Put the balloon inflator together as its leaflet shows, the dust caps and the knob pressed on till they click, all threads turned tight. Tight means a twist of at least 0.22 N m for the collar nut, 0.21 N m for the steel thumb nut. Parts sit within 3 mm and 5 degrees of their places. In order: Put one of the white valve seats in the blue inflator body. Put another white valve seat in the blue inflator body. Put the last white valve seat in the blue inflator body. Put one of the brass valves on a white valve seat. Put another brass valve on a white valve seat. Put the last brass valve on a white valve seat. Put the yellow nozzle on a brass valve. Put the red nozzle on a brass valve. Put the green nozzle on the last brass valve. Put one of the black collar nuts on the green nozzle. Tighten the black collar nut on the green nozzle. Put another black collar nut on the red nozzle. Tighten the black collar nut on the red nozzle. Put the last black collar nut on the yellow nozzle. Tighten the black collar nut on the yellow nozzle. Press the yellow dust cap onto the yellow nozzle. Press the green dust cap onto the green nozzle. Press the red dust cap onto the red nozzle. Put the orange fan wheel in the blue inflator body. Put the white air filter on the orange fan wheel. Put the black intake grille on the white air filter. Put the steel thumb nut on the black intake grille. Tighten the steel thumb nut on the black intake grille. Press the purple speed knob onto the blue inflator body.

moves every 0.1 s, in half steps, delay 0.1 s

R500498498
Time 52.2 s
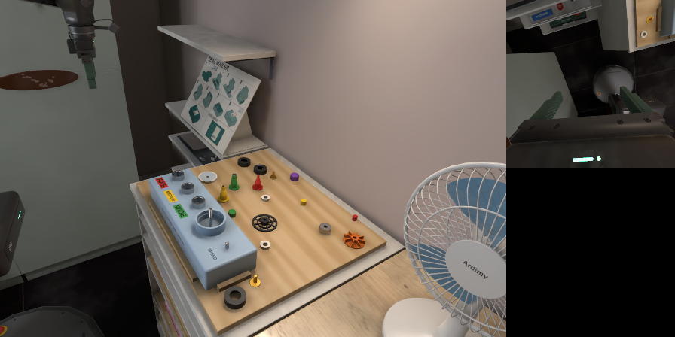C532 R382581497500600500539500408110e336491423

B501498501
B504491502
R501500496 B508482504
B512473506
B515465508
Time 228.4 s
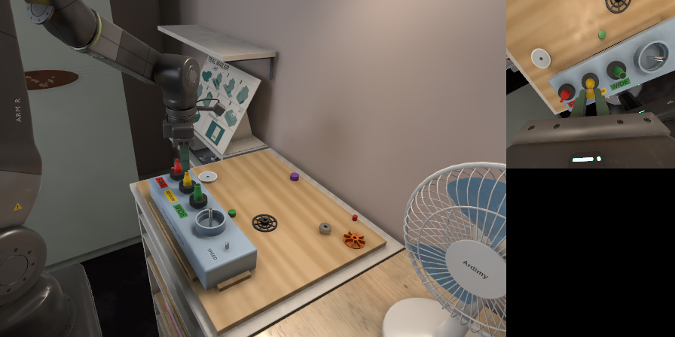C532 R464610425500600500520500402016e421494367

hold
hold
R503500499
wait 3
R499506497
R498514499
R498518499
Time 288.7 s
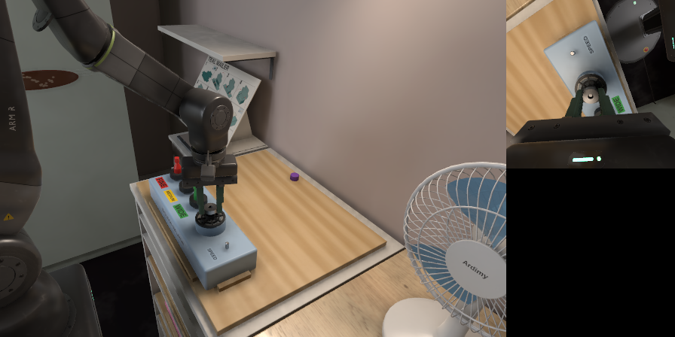C532 R483618392500600500400500492028e428493358

R498502499500606500500
R498502499500568500500
R498502499500526500500
hold
hold
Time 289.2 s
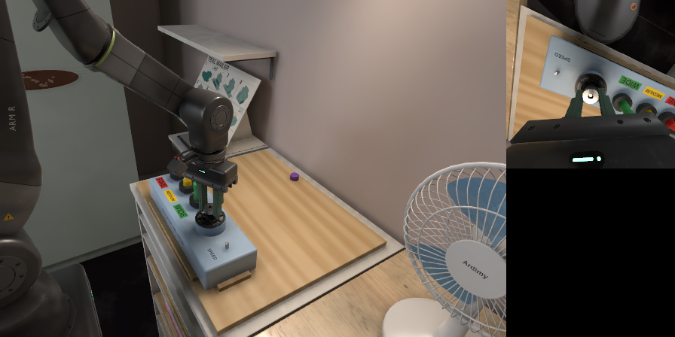C532 R483618392500600500414500550028e428493358

R498502499500500500510
hold
hold
hold
R500498500500492500500
R501498498500450500500
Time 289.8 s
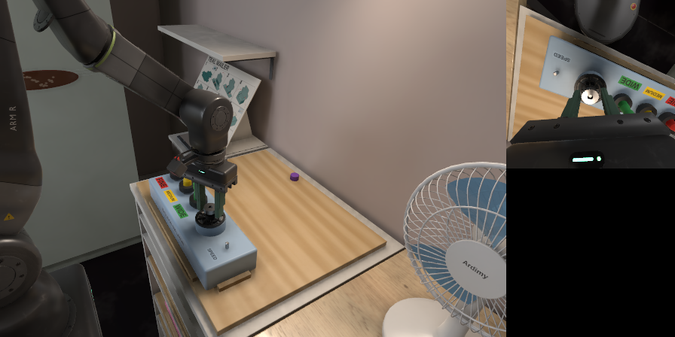C532 R483618392500600500413500550038e429493358

R501498498500406500500
R498500499500384500500
R498500499502380501500
R498498499502380501500
R501498498500380500500
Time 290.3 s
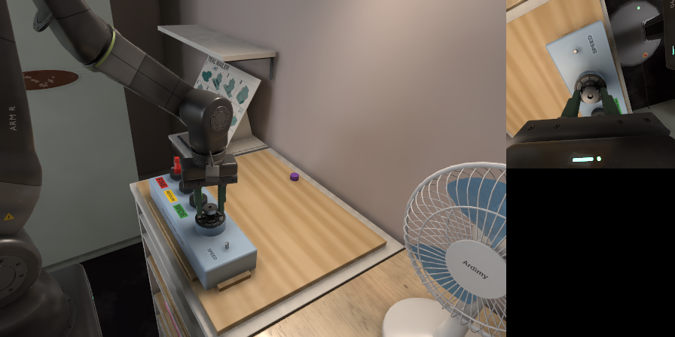C532 R483618392500600500407500463038e428493358

R500498500500378500500
R498500499500378500500
R499500497500380500500
R499498497500380500500
R500498500500380500500
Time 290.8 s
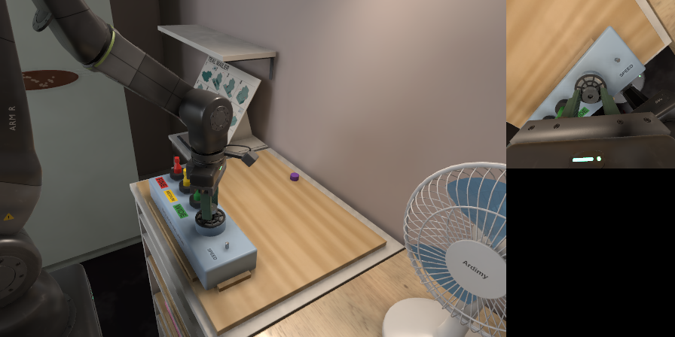C532 R483618392500600500493500400038e428493358

R500500500500380500500
R498500499500378500500
R499498497500378500500
R499498497500380500500
R500500500500380500500
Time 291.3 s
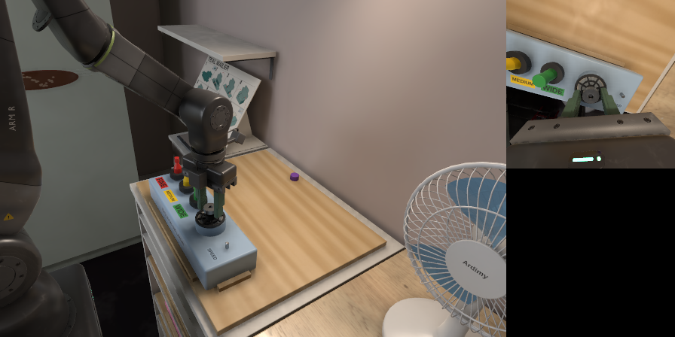C532 R483618392500600500587500451038e428493357

R500500500500380500500
R498498499500380500500
R499498497500378500500
R498500499500378500500
R500500500500380500500
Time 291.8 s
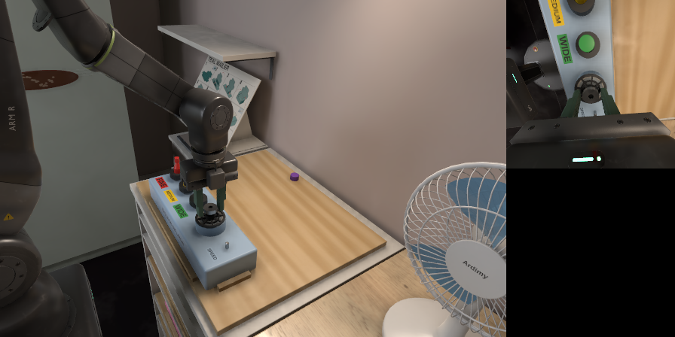C532 R483618392500600500582500557038e428493357

R500498500500380500500
R499498497500380500500
R499500497500380500500
R498500499500378500500
R500498500502386501480
